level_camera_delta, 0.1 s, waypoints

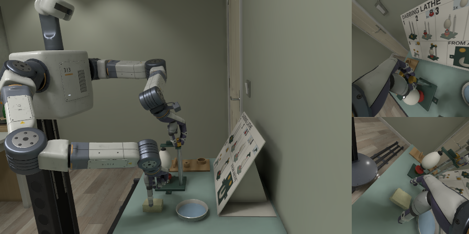R -110 479 827, -1 100 0, 9 0 100, 96, tips 15 -12 123, 24 106 124, 7 106 125, -10 40 67, -22 39 60. L -14 339 968, 0 100 0, -67 0 -74, 17, tips 16 -32 124, 24 -62 125, 6 -64 125, -10 -40 60, -21 -40 55. Base. Camera 1340, -2 24 97, 100 6 0

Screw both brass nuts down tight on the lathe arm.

R500499501500501500500t500500500i500500500m500500500r500500500l500499501 L499500500500535500485t500481494i498510497m500511496r500499497l500500498 B500500500
